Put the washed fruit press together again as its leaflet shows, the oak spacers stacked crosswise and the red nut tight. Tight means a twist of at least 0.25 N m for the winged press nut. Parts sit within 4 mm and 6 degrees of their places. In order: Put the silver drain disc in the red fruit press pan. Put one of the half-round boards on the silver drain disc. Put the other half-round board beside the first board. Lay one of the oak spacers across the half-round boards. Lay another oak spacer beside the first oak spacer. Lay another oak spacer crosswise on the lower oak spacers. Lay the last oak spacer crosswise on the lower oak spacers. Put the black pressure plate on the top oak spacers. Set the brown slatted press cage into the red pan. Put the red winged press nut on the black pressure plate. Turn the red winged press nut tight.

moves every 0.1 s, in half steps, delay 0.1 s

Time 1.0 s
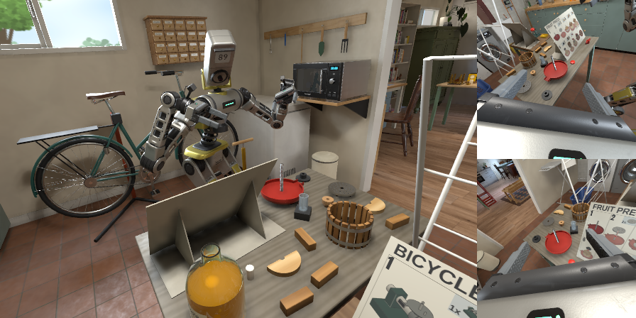C523 R480556477590541482479503402110e399599489 L553562562473538412419541542110e556603647

hold
L493496503504500499500
L481488507507498495500
L470480511520494486500
L461476517538490477500
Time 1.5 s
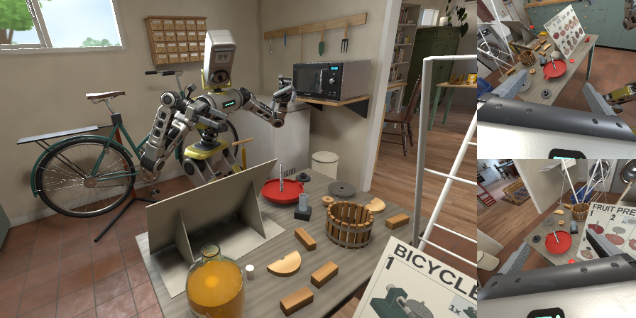C523 R480557477590541482479503402110e399599489 L550561563475543413420542543110e557601647

L460476519547486471500e570380460
L464476522548484469500e560374439
L464476522548486469500
L464472524548486469500
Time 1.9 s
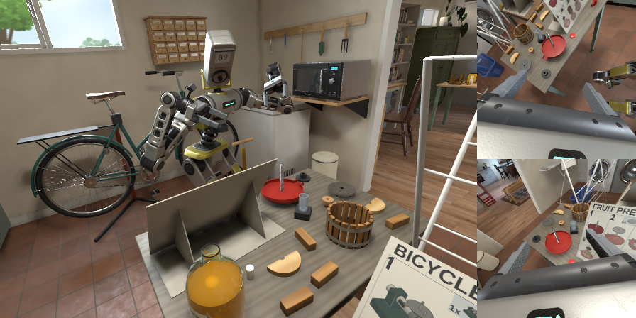C523 R480556477590541482479503402110e399599489 L542556567496572431424543549110e570578640

L466472524544486468500e510354441
L467470521536486471500e494358468
L469474520528490479500e483376494
L477480513515494490500e482418505
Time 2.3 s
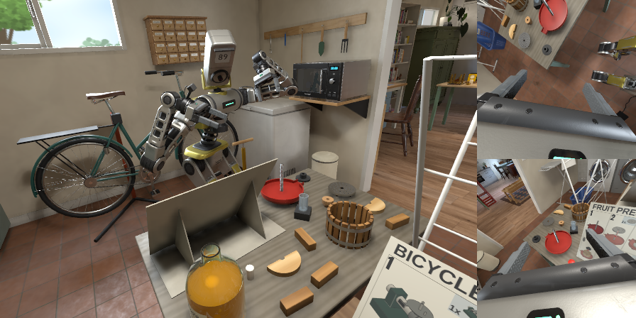C523 R480557477590541482479503402110e399599489 L535550572520588457428543554110e573547629

L487488505505498496500e490460508
hold
L498500501
hold
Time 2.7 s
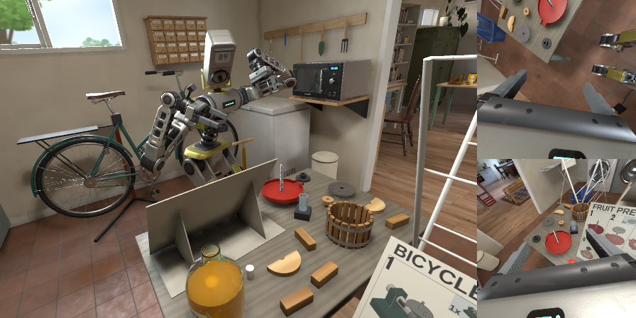C523 R480557477590541482479503402110e399599489 L532548573523589461428543555110e571536630

hold
B500500499
B500500490
B500500475
B500500459
R497500499 B500500446
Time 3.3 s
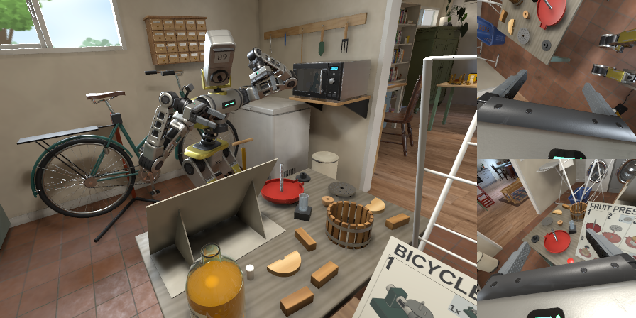C523 R477556476589541479476503403110e396599491 L532548571522589460430543557110e572536626

L499500498 B500500436
B500500431
B500500430
R498500501 B500500434
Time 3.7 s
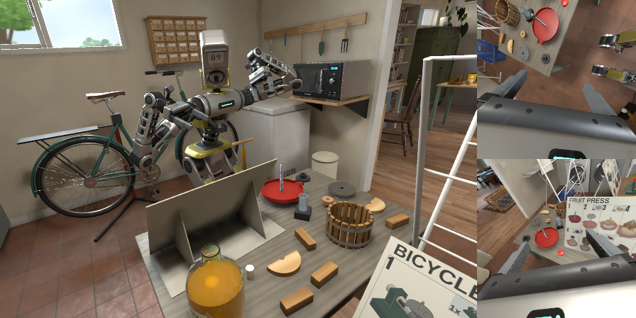C523 R456556475584541464459503409110e380599504 L527548558514589457442543569110e577536605

B500500442
R500500500 B500500454
R502500499 B500500469
B500500485
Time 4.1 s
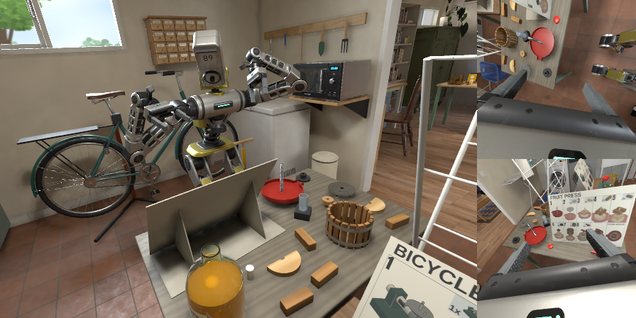C523 R435556477576541450444503418110e366599519 L520548547507589455455543578110e578536584

R504500499 L501500502 B505500490
B517500482
R501502497 B531499466
B544498450
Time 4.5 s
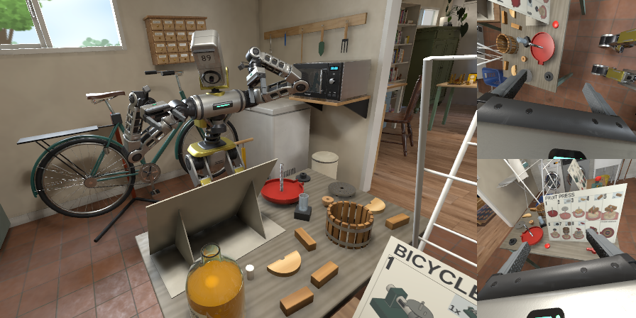C523 R432556477574540446439503420110e364599522 L520548542505589454459543580110e579536576

R499502498 L500500496 B553497438
B559496431
B562496429
B561496430
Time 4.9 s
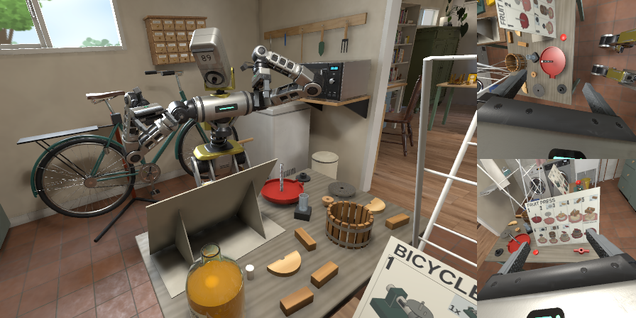C523 R423556464563541434427503432110e364599520 L521548513497589455473543586110e585536537

R498500501 B556497435
B548497443
B537498456
R500500500 B524499471
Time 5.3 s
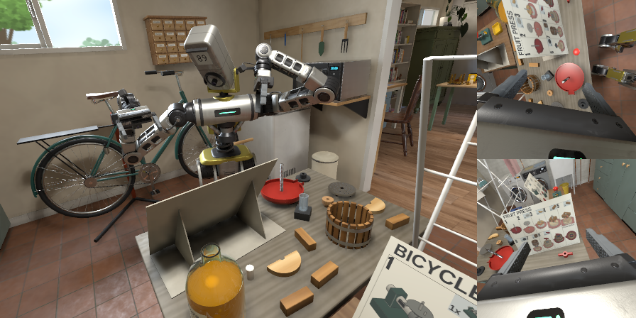C523 R411557452549541423415503447110e364599518 L516548481488589456490543590110e584536492

R503498501 B511500487
L502500506
L501500504
hold
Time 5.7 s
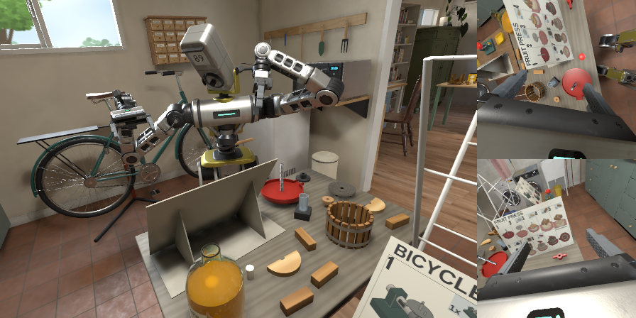C523 R407556449545541421412503452110e363599518 L514548473486589457495543590110e582536480

hold
hold
hold
R500504500 L500504500
R500516500e500516500 L500516500e500516500
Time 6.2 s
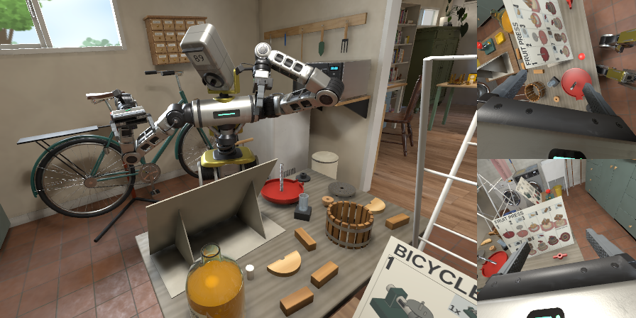C523 R407556449545541421412503452110e363599518 L514548473486589457495543590110e582536481

R500532500e500532500 L500532500e500534500
R500546500e503546501 L500546500e500544500
R500552500e506552504 L500550500e502548499
R500550500e506550504 L500550500e503548501
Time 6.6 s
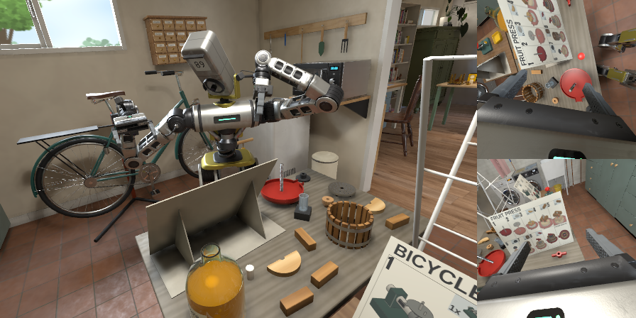C523 R407564449545541421412503452110e364605518 L514556473486589457495543590110e582542481

R500540500e500540500 L500540500e500540500
R500524500e489524494 L500526500e496530501
hold
L500500500
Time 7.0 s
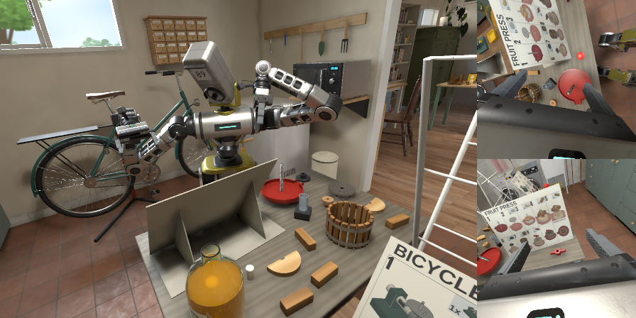C523 R407572449545541421412503452110e364614518 L514563473486589457495543590110e582551481

hold
hold
hold
L515508499e520502518
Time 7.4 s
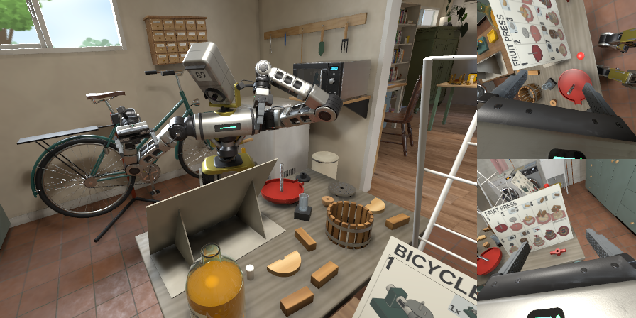C523 R407571449545541421412503452110e363614518 L514563473486589457495543590110e582551481

L533514496503496501500e544506541
L560524490505486502500e570512572
L578530485508476503500e579514594
L579532487510470505500e569512596
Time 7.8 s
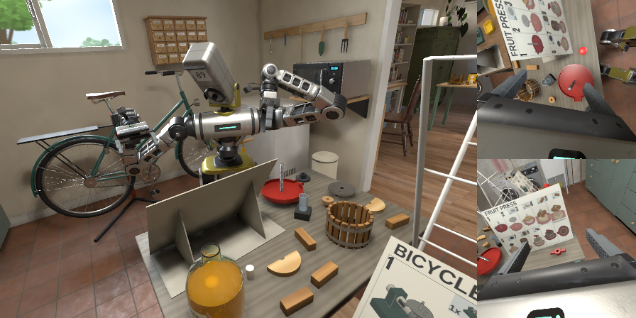C523 R407571449545541421412503452110e363614518 L523567471488590458488540591110e591552489

L568528493510466505500e547514574
L559528497508464505500
L557528498508462503500
L555530498506462500500
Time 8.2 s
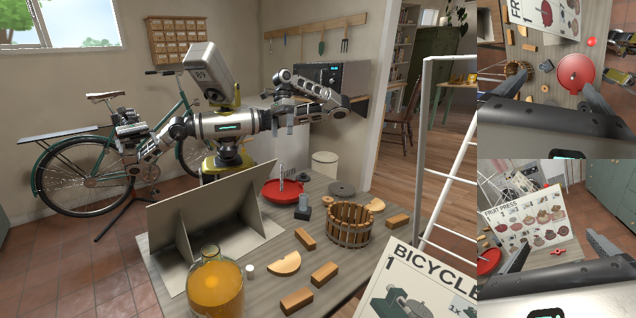C523 R407571449545541421412503452110e363614518 L537573470494592462464533587110e602556505

L556530500504462499500
L555532503502462499500
L555534505502462499500
L555536503502464499500
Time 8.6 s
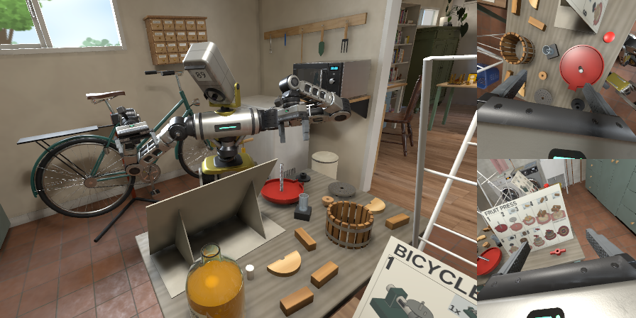C523 R407571449545541421412503452110e363614518 L549580470504593465441531575110e606560514

L555534505500464500500
L554536507498462501500
L554538507497462503500
L554538507498464505500
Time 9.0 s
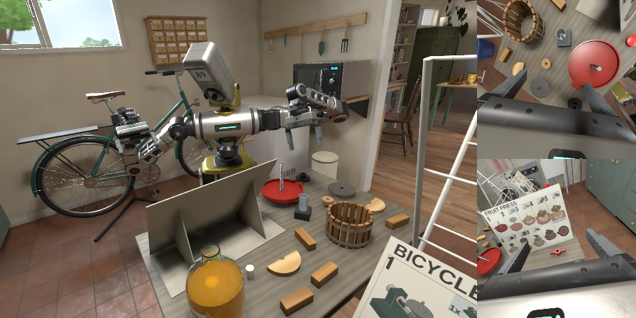C523 R407571449545541421412503452110e363614518 L561588471513593467423530555110e609565524

L554538507498464505500
L553540510498464507500
L551542511500464511500
L550542513499464513500
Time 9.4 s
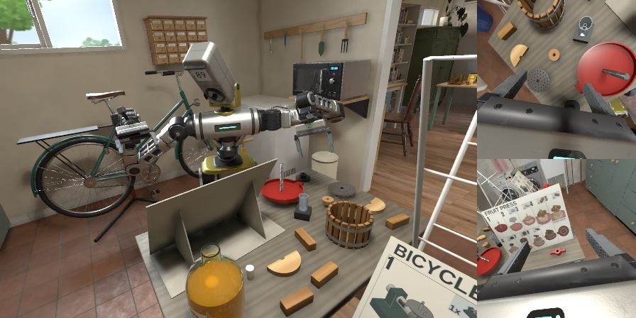C523 R407571449545541421412503452110e363614518 L572596473516594470409526532110e610569538

L550540513499466515500
L549540516501466515500
L548540518501466515500
L546542521502466516500
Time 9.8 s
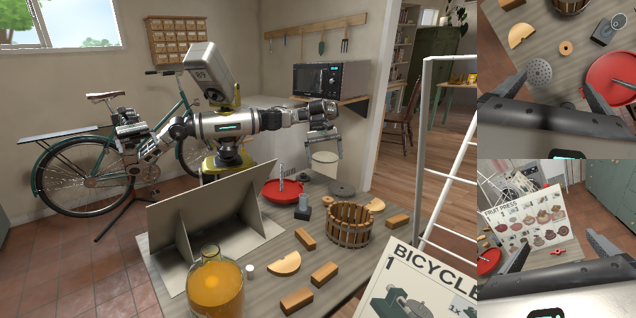C523 R407571449545541421412503452110e363614518 L583605476513596474402516508110e608570551

L546542525504466516500
L548546535506468515500e482502549
L549548545506468515500
L541548553502476512500
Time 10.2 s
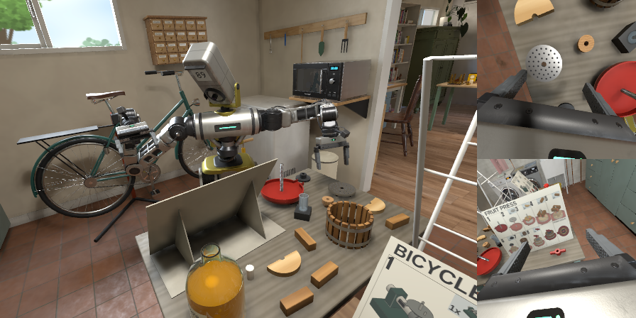C523 R407571449545541421412503452110e363614518 L593615483508598480401504484110e604570562

L528546551502486506500
L514536531501494502500
L506528511
L502518499
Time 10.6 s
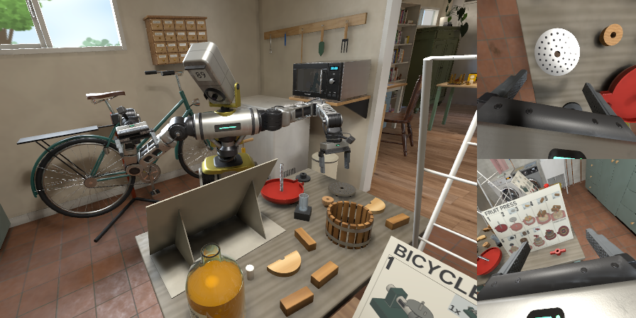C523 R407571449545541421412503452110e363614518 L598624491505598481403500474110e599569573

L501510497
hold
hold
L500500500
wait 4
L501500502
hold
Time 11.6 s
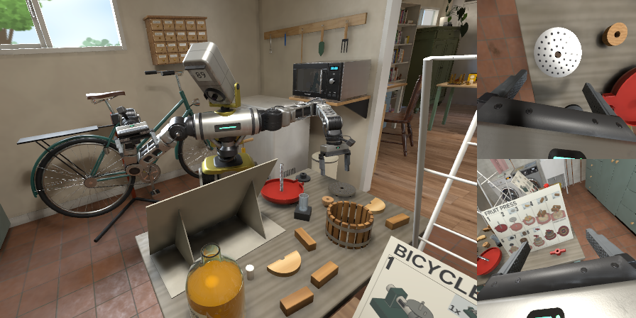C523 R407571449545541421412503452110e363614518 L599626491505598482403500474110e599569573

hold
hold
L501512497
L505524496
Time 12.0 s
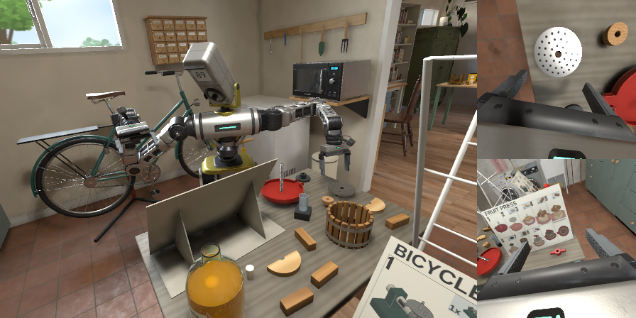C523 R407571449545541421412503452110e363614518 L599626491505598482403500474110e599569573

L507538491500502500500
L510546488e510506481
L511548483
L510540481
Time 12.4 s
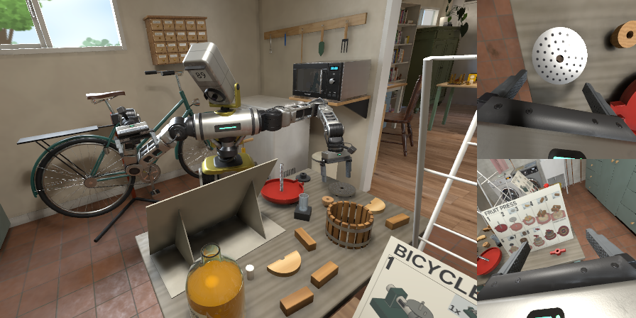C523 R407571449545541421412503452110e363614518 L600634489505598482403500475110e600569570

R500500500 L504528483
L503516486
L502508489
L502504493
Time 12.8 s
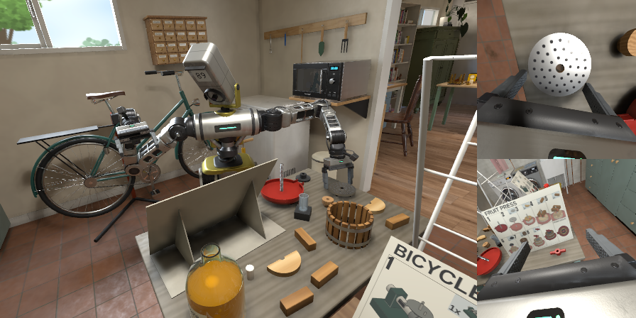C523 R407571449545541421412503452110e363614518 L602640485505598482403500475110e603569566

hold
hold
L500500500500502500494
hold
hold
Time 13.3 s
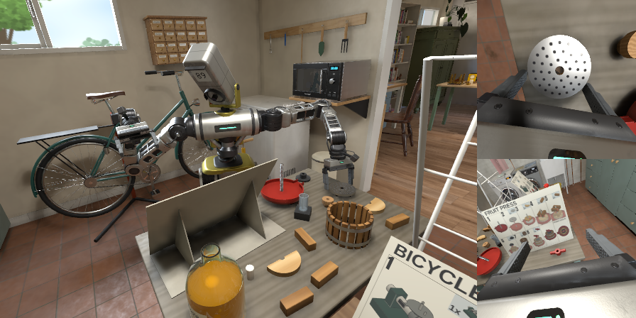C523 R407571449545541421412503452110e363614518 L602640485505598482403500476110e603569565

hold
hold
hold
L500500500500500500489
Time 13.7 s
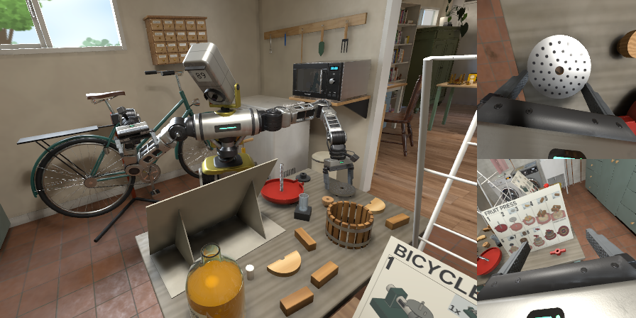C523 R407571449545541421412503452110e363614518 L602640485505598482403500476104e603569565

hold
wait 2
L500492500
L500480500
L492458497500510500500
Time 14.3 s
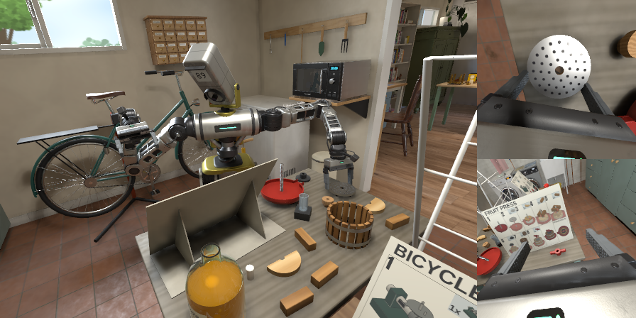C523 R407571449545541421412503452110e363614518 L602640485505598482403500476103e603569565

L481440494504524499500
L473438491506542498500
L468448489508556499500
L463458488508560499500
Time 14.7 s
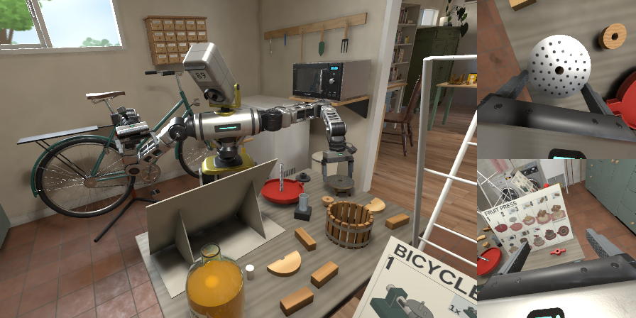C523 R407571449545541421412503452110e363614518 L598629484503599483400501493103e603569565

L463460488506560498500
L463462488504562500500
L462464489504562500500
L462466489504562500500
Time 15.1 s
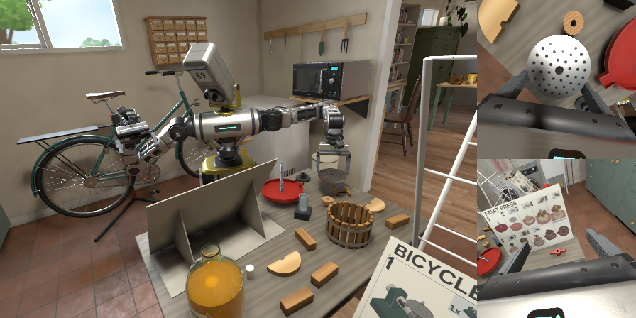C523 R407571449545541421412503452110e363614518 L591620481497599488407502537103e606570558

L461466487503562503500
L461466487501560504500
L461466487501560504500
L459466488501562504500
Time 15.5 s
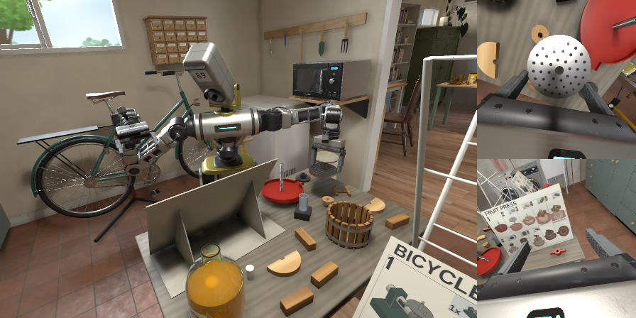C523 R407571449545541421412503452110e363614518 L582613479491599493433499575103e608571550

L459466488500562504500
L459466488498562507500
L461466487498560507500
L458466486498558507500e499492453
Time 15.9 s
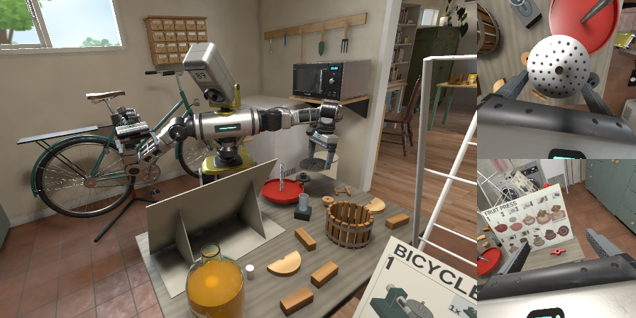C523 R407571449545541421412503452110e363614518 L574606476486599499474498597103e609571540

L458466486497554508500e497488454
L461466487498540505500e498490456
L465470488500524504500e497492458
L476478492499512503500
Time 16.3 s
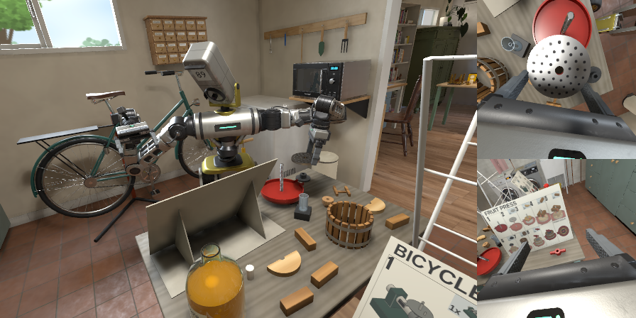C523 R407572449545541421412503452110e364614518 L565599473482598503512499599103e609569530

L488486496
L495494498
hold
hold
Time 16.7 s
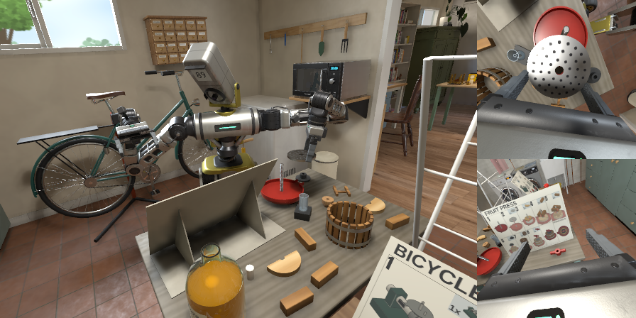C523 R407571449545541421412503452110e363614518 L562595472481598504517500598103e609568526

hold
hold
L486500503
L472500506
L454502509
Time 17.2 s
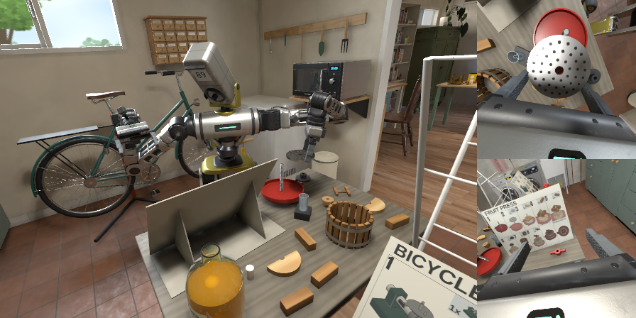C523 R407571449545541421412503452110e363614518 L560596472481598504517500599103e609568525

L444504511
L440512510
L442518509
L456526508
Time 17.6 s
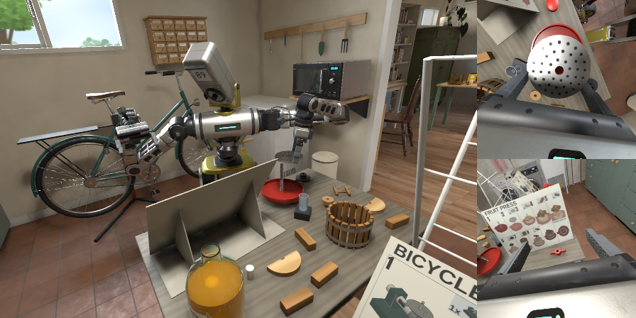C523 R407571449545541421412503452110e363614518 L548598474482598503517500599103e608568520

L472530506
L486526503
L496522501
L500522500
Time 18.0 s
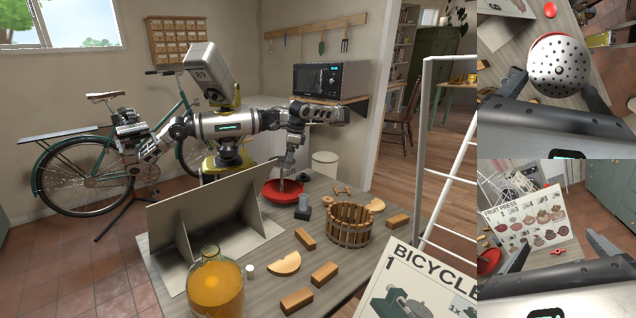C523 R407571449545541421412503452110e363614518 L543603475481598503517500599103e607569516

L502528499
L500542500
L500554500
L500562500
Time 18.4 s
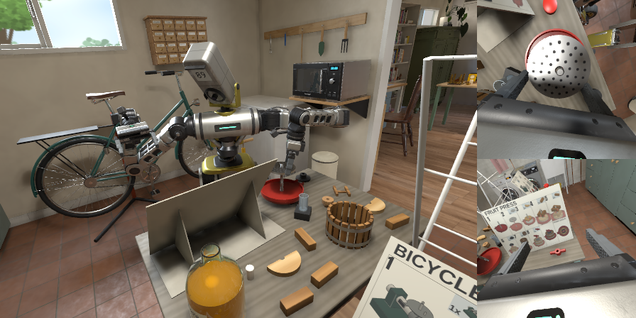C523 R407571449545541421412503452110e363614518 L543611475481598504517500599103e608571518

L500562500e504510511
L501562502
L500560500
L500560500
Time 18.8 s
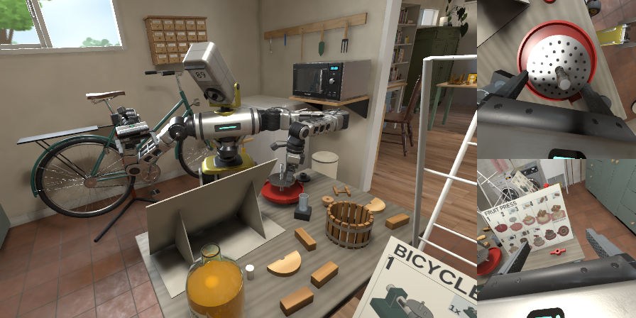C523 R407571449545541421412503452110e363614518 L543625475481598504517500599103e608574520

L500552500
L500538500
L500522500
L500510500
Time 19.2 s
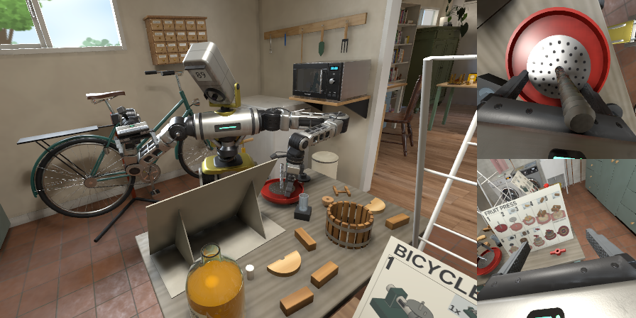C523 R407571449545541421412503452110e363614518 L543635475481598504517500599103e608577520

L500506500500500500510
hold
hold
hold
L506496500
